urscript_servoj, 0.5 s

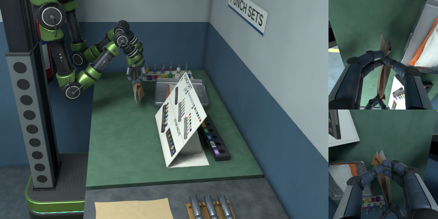R joints -20 2 134 -14 -98 -164, 452 -117 1007, 0 0 -100, -100 5 0, 0, tips 0 -7 143, 12 6 144, -12 6 144. L joints -29 5 129 -19 -98 -159, 452 59 1004, -1 0 -100, 100 1 -1, 0, tips 0 7 142, 12 -8 144, -12 -7 144. Torso joints 644. Base. Camera 415 -1690 1798, 11 85 -52, 99 -10 4
servoj([-0.3429, 0.0390, 2.3302, -0.2482, -1.7056, -2.8677]) # right
rq_move(255) # right
set_thumb([0.000, -0.007, 0.143]) # right
set_index([0.012, 0.006, 0.144]) # right
set_middle([-0.012, 0.006, 0.144]) # right
servoj([-0.4994, 0.0896, 2.2558, -0.3258, -1.7121, -2.7821]) # left
rq_move(255) # left
set_thumb([0.000, 0.007, 0.142]) # left
set_index([0.012, -0.008, 0.144]) # left
set_middle([-0.012, -0.007, 0.144]) # left
set_torso([0.644])
set_base([0.000, 0.000, 0.0000])

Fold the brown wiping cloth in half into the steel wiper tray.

servoj([-0.3610, 0.0598, 2.3106, -0.2605, -1.7064, -2.8557]) # right
set_thumb([0.000, 0.009, 0.134]) # right
set_index([0.012, -0.007, 0.138]) # right
set_middle([-0.012, -0.006, 0.139]) # right
servoj([-0.4714, 0.0963, 2.2526, -0.3129, -1.7068, -2.7996]) # left
set_thumb([0.000, -0.008, 0.134]) # left
set_index([0.012, 0.003, 0.139]) # left
set_middle([-0.012, 0.004, 0.139]) # left
